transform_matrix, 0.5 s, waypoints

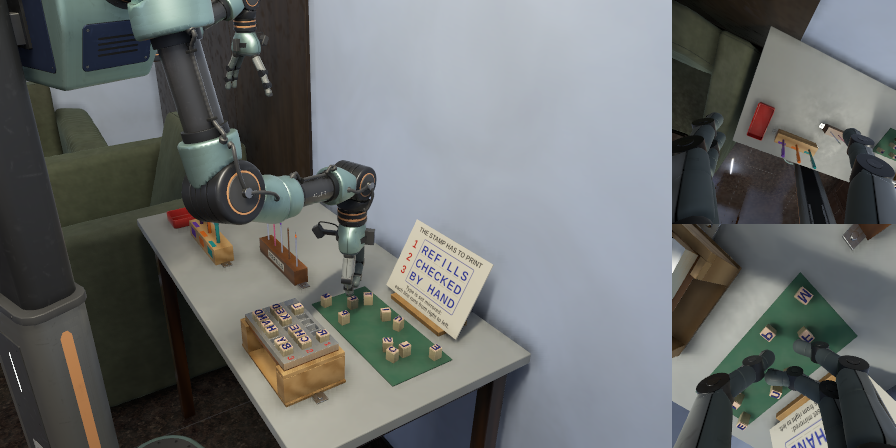R 387 -321 85, -1 0 -100, 90 43 -1, 5, tips 0 -19 145, 12 18 146, -12 -12 128. L 657 238 375, 0 0 -100, 0 -100 0, 126, tips 0 75 145, 12 -74 147, -12 -74 147. Base. Camera -433 -934 733, 70 56 -44, 62 -78 -1
right matrix: -0.432 0.902 -0.011 0.387 0.902 0.432 -0.001 -0.321 0.004 -0.011 -1.000 0.085; gripper: 0.005; thumb: 0.000 -0.019 0.145; index: 0.012 0.018 0.146; middle: -0.012 -0.012 0.128
left matrix: 1.000 0.000 -0.001 0.657 0.000 -1.000 0.002 0.238 -0.001 -0.002 -1.000 0.375; gripper: 0.126; thumb: 0.000 0.075 0.145; index: 0.012 -0.074 0.147; middle: -0.012 -0.074 0.147
base: 0.000 0.000 0.000

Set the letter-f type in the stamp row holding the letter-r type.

right matrix: -0.703 0.711 -0.002 0.425 0.711 0.703 0.004 -0.304 0.004 0.002 -1.000 0.057; gripper: 0.004
